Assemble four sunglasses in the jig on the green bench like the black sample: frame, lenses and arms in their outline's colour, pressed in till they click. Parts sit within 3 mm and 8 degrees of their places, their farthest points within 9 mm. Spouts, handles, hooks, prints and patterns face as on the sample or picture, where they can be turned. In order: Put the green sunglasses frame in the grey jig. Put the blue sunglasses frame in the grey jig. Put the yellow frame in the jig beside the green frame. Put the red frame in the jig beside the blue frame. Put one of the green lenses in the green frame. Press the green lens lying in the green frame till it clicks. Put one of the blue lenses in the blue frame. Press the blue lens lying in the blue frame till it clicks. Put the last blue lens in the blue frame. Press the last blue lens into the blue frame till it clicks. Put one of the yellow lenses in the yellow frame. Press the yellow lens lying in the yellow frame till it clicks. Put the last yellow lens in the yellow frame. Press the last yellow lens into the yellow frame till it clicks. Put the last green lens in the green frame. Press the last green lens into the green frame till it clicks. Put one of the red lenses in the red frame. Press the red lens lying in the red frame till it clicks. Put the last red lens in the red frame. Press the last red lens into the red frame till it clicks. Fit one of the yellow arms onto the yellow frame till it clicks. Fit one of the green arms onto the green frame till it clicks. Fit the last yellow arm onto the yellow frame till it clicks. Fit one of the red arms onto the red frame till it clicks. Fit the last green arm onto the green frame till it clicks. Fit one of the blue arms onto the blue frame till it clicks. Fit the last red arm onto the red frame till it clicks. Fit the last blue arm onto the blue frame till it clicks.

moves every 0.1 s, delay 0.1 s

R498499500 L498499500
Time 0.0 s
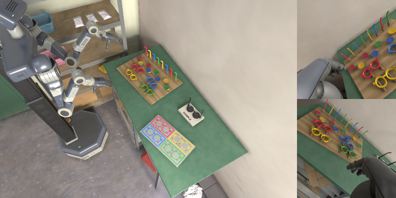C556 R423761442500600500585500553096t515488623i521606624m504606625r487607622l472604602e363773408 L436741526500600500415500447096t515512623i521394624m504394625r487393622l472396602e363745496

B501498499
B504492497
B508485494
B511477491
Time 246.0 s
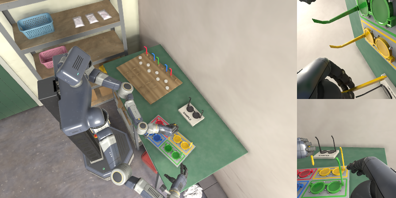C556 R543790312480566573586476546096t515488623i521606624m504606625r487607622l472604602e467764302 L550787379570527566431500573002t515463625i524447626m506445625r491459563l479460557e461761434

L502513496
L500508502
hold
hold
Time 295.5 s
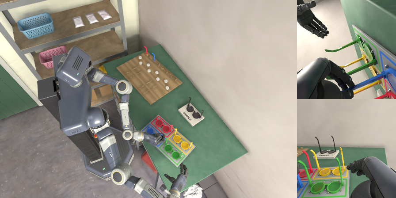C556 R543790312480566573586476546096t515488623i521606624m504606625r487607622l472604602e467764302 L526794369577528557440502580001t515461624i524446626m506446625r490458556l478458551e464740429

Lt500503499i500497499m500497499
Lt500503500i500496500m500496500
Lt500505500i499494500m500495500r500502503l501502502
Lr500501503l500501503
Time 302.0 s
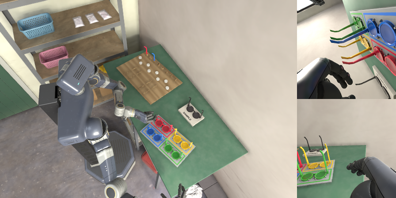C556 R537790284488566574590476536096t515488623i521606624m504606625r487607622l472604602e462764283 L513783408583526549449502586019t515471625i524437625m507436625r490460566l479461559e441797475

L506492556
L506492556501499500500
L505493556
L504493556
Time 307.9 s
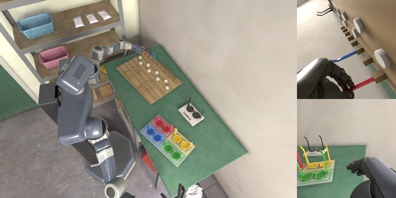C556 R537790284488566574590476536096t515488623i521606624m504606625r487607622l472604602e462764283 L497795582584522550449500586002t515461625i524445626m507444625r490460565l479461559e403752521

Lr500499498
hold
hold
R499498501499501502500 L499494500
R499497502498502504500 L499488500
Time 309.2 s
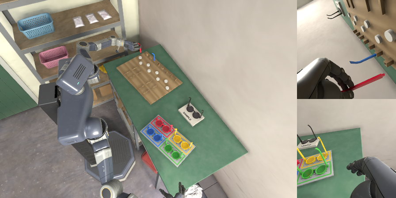C556 R536786288477569569596505527096t515488623i521606624m504606625r487607622l472604602e457762280 L481778572584522550449500586002t515461625i523444626m507444625r490459563l479461557e378738517

L494498497
hold
L499500500
hold
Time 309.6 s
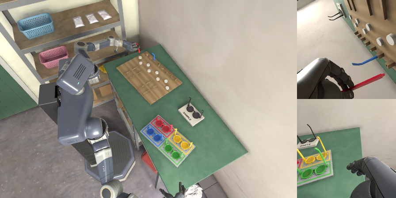C556 R536786288477569569596505527096t515488623i521606624m504606625r487607622l472604602e457762280 L480778571584522550449500586002t515461625i523444626m507444625r490459563l479461557e376738516

hold
hold
R500500499
hold
R499500499
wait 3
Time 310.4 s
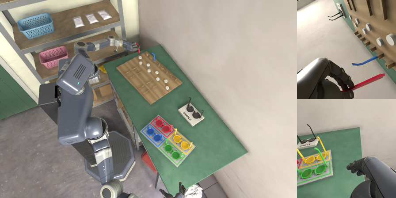C556 R536786287477569569596505527096t515488623i521606624m504606625r487607622l472604602e457762280 L480778571584522550449500586002t515461625i523444626m507444625r490459563l479461557e376738516

B500499504
B501495517
B501490534
R500500499 B502486549
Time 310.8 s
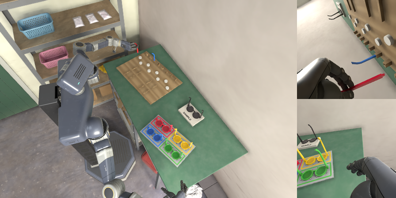C556 R542786293474569568595505532096t515488623i521606624m504606625r487607622l472604602e464762281 L471778574581522554444501583002t515461625i523444626m507444625r490459563l479461557e370738513

B503484558
B503483562
B503483561
Lt501496499l500499499 B502485553
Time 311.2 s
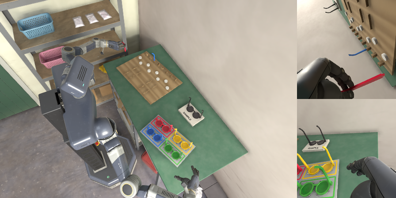C556 R562786314461569562587505549096t515488623i521606624m504606625r487607622l472604602e487762288 L440777576570522568430500571002t515461625i523444626m507444625r490459563l479461557e352738498

B502489540
B501494524
R499499500500500500500
hold
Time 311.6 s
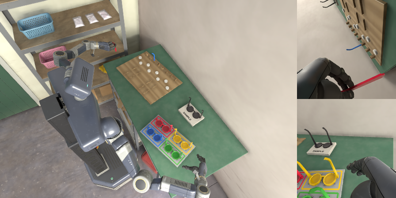C556 R569786324456568558583505556096t515488623i521606624m504606625r487607622l472604602e497762293 L426777575564522574424500565002t515461625i523444626m507444625r490459563l479460556e345738491

hold
R498499500
hold
hold
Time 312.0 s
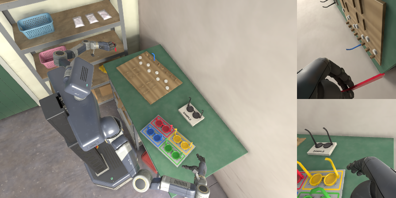C556 R569786324456569558583505556096t515488623i521606624m504606625r487607622l472604602e496762293 L426778576564522574424500565002t515461625i523444626m507444625r490459563l479460556e345738491

hold
hold
L503497496
L508494491
L517491484
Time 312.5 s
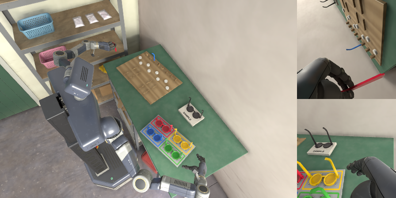C556 R569786324456569558583505556096t515488623i521606624m504606625r487607622l472604602e496762293 L427777575564522574424500565002t515461625i523444626m507444625r490459563l479460556e344737490

L527490477500501500500
L534489471
L536489468
L537488467499501500500e500491500
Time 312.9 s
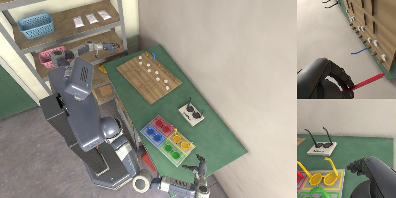C556 R569786324456569558583505556096t515488623i521606624m504606625r487607622l472604602e496762293 L440773564564523573425500566002t515461625i523444626m507444625r490459563l479460556e342734488

Re500500500 L538488466e504490504
L539489466
L538489466500501500500
L538487466
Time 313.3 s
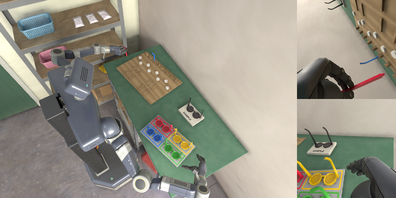C556 R569786324456569558583505556096t515488623i521606624m504606625r487607622l472604602e496762292 L458768549565523572425501567002t515461625i523444626m507444625r490459563l479460556e345731491

L538488466499501500500
L539488466499502500500
L538489466
L537490465
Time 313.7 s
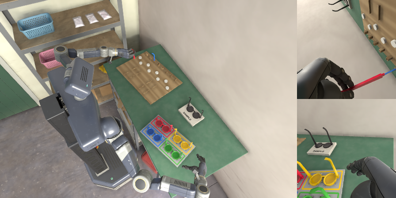C556 R569786324456569558583505556096t515488623i521606624m504606625r487607622l472604602e496762292 L476763534566524571427501568002t515461625i523444626m507444625r490459563l479460556e352730497

L536491464500501499500
L534493461
L532495459500501500500
L529497457499501500500
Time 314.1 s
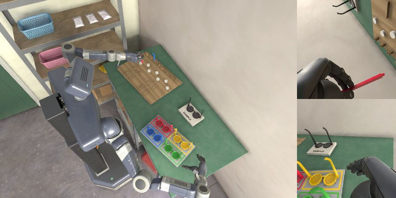C556 R569786324456569558583505556096t515488623i521606624m504606625r487607622l472604602e496762292 L492759518567524570427501569002t515461625i523444626m507444625r490459563l479460556e365732505

L526500455499501500500
L522502453500501500500
L519505452500501500500
L516507451
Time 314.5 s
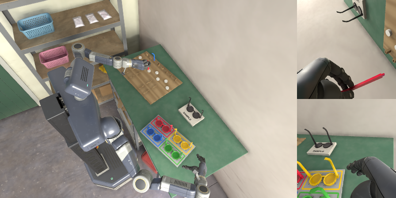C556 R569786324456568558583505556096t515488623i521606624m504606625r487607622l472604602e496762292 L504760497568525569428502570002t515461625i523444626m507444625r490459563l479460556e382739510

L513509451500501500500
L510512450499502500500
L507514450
L505514450
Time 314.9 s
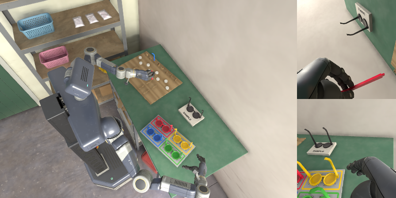C556 R569786324456568558583505556096t515488623i521606624m504606625r487607622l472604602e496762292 L511765475569526568430502571002t515461625i523444626m507444625r490459563l479460556e401752509

L505515450
L505515450500501500500e547524481
L505515450e546520478
L505515450499501500500e545520473
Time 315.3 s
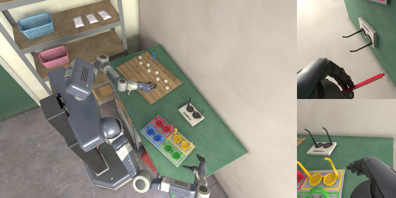C556 R569786324456568558583505556096t515488623i521606624m504606625r487607622l472604602e496762292 L514772452570526567430502572002t515461625i523444626m507444625r490459563l479460556e422763501

L504515450e543519469
L504514451500501500500
L505514451500501500500
L505515453
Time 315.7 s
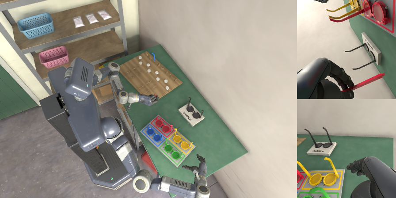C556 R569786324456568558583505556096t515488623i521606624m504606625r487607622l472604602e496762292 L517778430570527566431502572002t515461625i523444626m507444625r490459563l479460556e440771486

L504515456e527510464
L502517462499501500500e520508469
L502518469e513508474
L501517483
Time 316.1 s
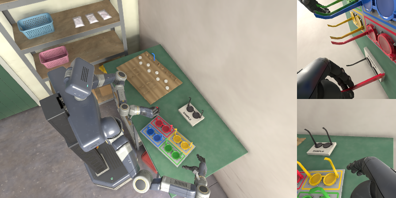C556 R569786324456568558583505556096t515488623i521606624m504606625r487607622l472604602e496762292 L519786412570527566431503573002t515461625i523444626m507444625r490459563l479460556e449775471

L499514495500501500500
L498508500
hold
hold
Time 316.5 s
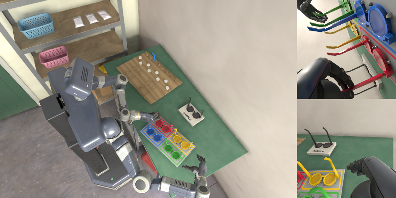C556 R569786324456568558583505556096t515488623i521606624m504606625r487607622l472604602e496762292 L519791409571527565432503573002t515461625i523444626m507444625r490459563l478460556e449777470

hold
hold
L499499501
L498499502
hold
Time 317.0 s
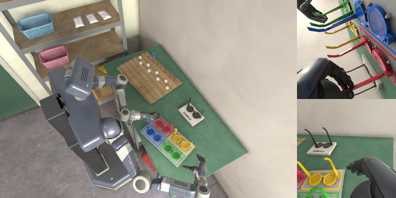C556 R569786324456568558583505556096t515488623i521606624m504606625r487607622l472604602e496762292 L520791409571527565432503573002t515461625i523444626m507444625r490459563l479460556e448777471

hold
hold
R497499499
R496499498500500501500
R496499499
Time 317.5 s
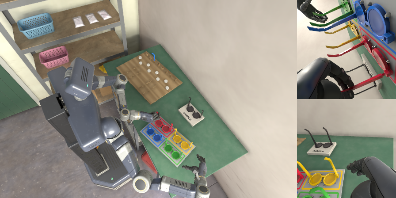C556 R569786323456568558583505556096t515488623i521606624m504606625r487607622l472604602e496762292 L519791409571527565432503573002t515461625i523444626m507444625r490459563l478460556e448777471

hold
hold
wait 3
R498498502
hold
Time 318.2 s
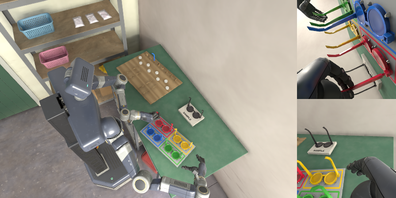C556 R568786323456568558583506556096t515488623i521606624m504606625r487607622l472604602e496762292 L519791409571527565432503573002t515461625i523444626m507444625r490459563l479460556e448777471

hold
hold
L498498500
L497497500499501500500
L496496500
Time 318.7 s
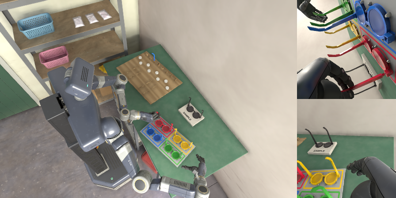C556 R568786324456568558583506556096t515488623i521606624m504606625r487607622l472604602e496762292 L519791409571528564432503574002t515461625i523444626m507444625r490459563l478460556e448777471

L496497501
L497499501
L498502500
L499503500
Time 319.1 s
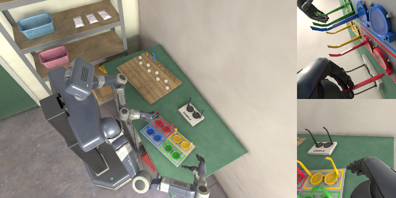C556 R568786324456568558583506556096t515488623i521606624m504606625r487607622l472604602e496762292 L518791409571528564433503574002t515461625i523444626m507444625r490459563l479460556e448777471

L499502500
L499502500
L498502500
L498502500
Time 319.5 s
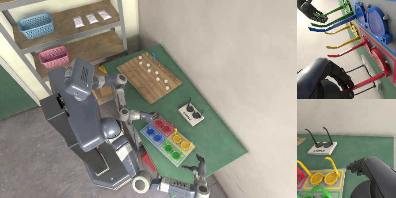C556 R568786324456568558583506556096t515488623i521606624m504606625r487607622l472604602e496762292 L518792409571528564433503574002t515461625i523444626m507444625r490459563l479460556e447778471

L499502501
hold
hold
hold
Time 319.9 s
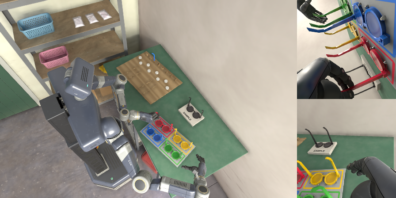C556 R568786324456568558583506556096t515488623i521606624m504606625r487607622l472604602e496762292 L518792409571528564433503574002t515461625i523444626m507444625r490459563l479460556e447778471

L499499500500502501500t501485495i499507497m499507497r500500499
L499499500501504501500t504470485i497515493m498515492r500500498l500500499
L499499500502504501500t507456472i495523488m498522487r500500497l500499498
L499500500502503501500t508455470i495524488m499522486
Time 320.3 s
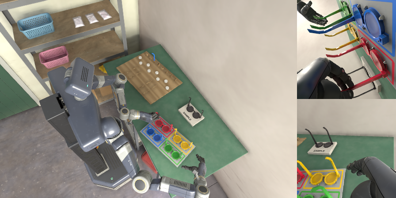C556 R568786324456568558583506556096t515488623i521606624m504606625r487607622l472604602e496762292 L519792409574528561436501577000t515459624i523445625m504445625r490459561l478460555e447777473

L499501500501502501500i495524487r500500497l501499498
L499503500m499522486l500499498
L499504500r499499497
L499505500l500499498
